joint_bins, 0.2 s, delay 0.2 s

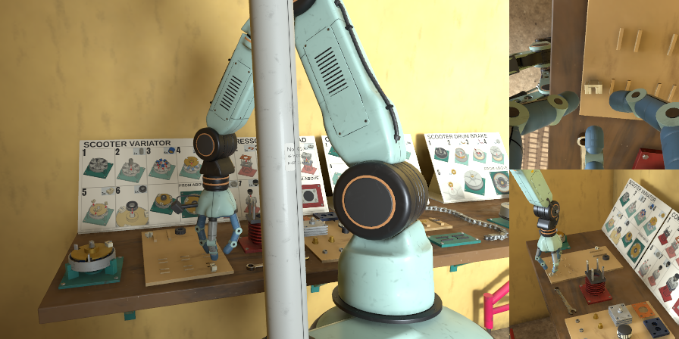R joints -27 13 130 -9 29 65, 303 161 59, 1 0 -100, 86 -51 1, 32, tips 0 -24 147, 21 12 147, -21 12 146. Torso joints 254. Base. Camera -444 421 411, 88 -42 -20, -43 -90 1

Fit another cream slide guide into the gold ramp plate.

128 133 129 126 122 128 58 128 128 128 128 128 128 128 128 128 128 128 128 128
